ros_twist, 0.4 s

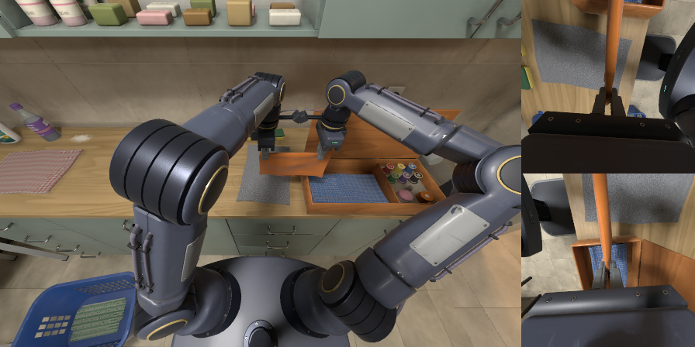R 453 -200 221, 0 0 -100, 100 0 0, 6. L 453 -15 221, 0 0 -100, -100 0 0, 9. Base. Head 0 53. Camera 47 0 651, 61 0 -80, 0 -100 0

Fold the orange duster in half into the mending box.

right_twist: {linear: {x: 0.000, y: -0.004, z: 0.000}, angular: {x: 0.00, y: 0.00, z: 0.00}}
right_gripper: {position: 0.007}
left_twist: {linear: {x: 0.000, y: -0.003, z: 0.001}, angular: {x: 0.00, y: 0.00, z: 0.00}}
left_gripper: {position: 0.008}
cmd_vel: {linear: {x: -0.002, y: -0.285}, angular: {z: 0.000}}
head: {pan: 0.00, tilt: 0.00}
